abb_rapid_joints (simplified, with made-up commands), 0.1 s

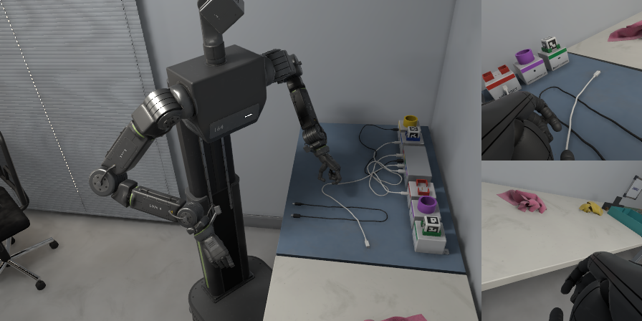R joints -31 42 -20 124 0 -41 64, 314 -196 106, 6 34 -94, 98 -17 0, 10, tips 14 23 91, 14 56 92, 5 37 62, -8 34 55, -18 33 50. L joints -61 44 4 115 -19 -13 97, 223 333 84, 18 -39 -90, -91 -42 0, 15, tips 14 -20 90, 14 -59 92, 6 -37 63, -8 -34 56, -17 -33 50. Torso joints 929. Base. Camera 1139 -626 1152, -69 43 -58, 58 81 -9
T_ROB_R: MoveAbsJ [-30.6,41.6,-19.5,123.7,0.5,-41.1,64.4], v10, fine, tool0;
T_ROB_R: g_MoveTo 10.4;
T_ROB_R: Set_thumb [14.2,23.1,90.7];
T_ROB_R: Set_index [14.4,55.6,91.6];
T_ROB_R: Set_middle [5.4,36.6,62.2];
T_ROB_R: Set_ring [-8.1,33.7,55.4];
T_ROB_R: Set_little [-18.3,33.2,49.7];
T_ROB_L: MoveAbsJ [-61.0,44.3,3.8,115.2,-18.7,-12.8,97.1], v10, fine, tool0;
T_ROB_L: g_MoveTo 14.9;
T_ROB_L: Set_thumb [13.6,-20.4,90.3];
T_ROB_L: Set_index [14.3,-58.7,91.7];
T_ROB_L: Set_middle [5.7,-37.1,62.8];
T_ROB_L: Set_ring [-8.0,-33.9,55.8];
T_ROB_L: Set_little [-17.5,-32.5,49.7];
Set_torso [929.2];
Set_base [0.0,0.0,0.0];

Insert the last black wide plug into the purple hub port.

T_ROB_R: Set_thumb [14.3,23.2,91.4];
T_ROB_R: Set_index [14.3,55.7,91.6];
T_ROB_R: Set_middle [5.4,36.7,62.4];
T_ROB_R: Set_ring [-8.3,34.0,54.7];
T_ROB_R: Set_little [-18.1,33.2,49.4];
T_ROB_L: MoveAbsJ [-57.8,53.0,-2.5,114.1,-18.0,-8.4,94.8], v400, fine, tool0;
T_ROB_L: g_MoveTo 15.1;
T_ROB_L: Set_thumb [13.6,-20.2,90.3];
T_ROB_L: Set_index [13.5,-58.9,91.7];
T_ROB_L: Set_middle [5.7,-37.1,62.9];
T_ROB_L: Set_ring [-8.1,-34.0,55.9];
T_ROB_L: Set_little [-17.7,-32.9,49.6];
